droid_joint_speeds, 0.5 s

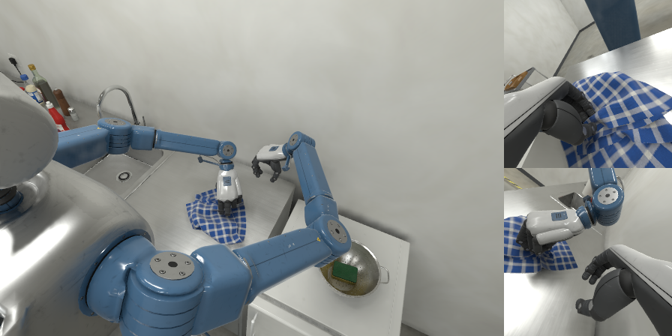R joints 56 29 -60 68 91 -68 -61, 817 -132 191, 1 2 -100, 9 100 2, 48, tips 21 32 177, 34 101 178, 9 101 178, -14 57 94, -30 55 85. L joints 63 16 -92 66 108 -77 -103, 636 -12 83, -2 0 -100, 83 56 -1, 10, tips 22 -52 176, 33 -85 177, 8 -84 177, -14 -59 84, -31 -57 76. Torso joints 636. Camera -10 -437 1149, 63 29 -72, 45 -89 3

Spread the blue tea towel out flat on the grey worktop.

[0.00, 0.00, 0.00, 0.01, 0.00, 0.00, 0.01, 0.65, 0.000, 0.000, 0.000, 0.000, 0.000, 0.000, 0.000, 0.000, 0.000, 0.000, 0.000, 0.000, 0.000, 0.000, 0.000, 0.09, 0.07, 0.00, 0.16, 0.05, -0.02, 0.11, 0.69, 0.001, 0.034, 0.001, 0.002, -0.027, 0.001, 0.000, -0.029, 0.000, 0.001, -0.002, 0.010, -0.001, 0.001, 0.006, -0.001]
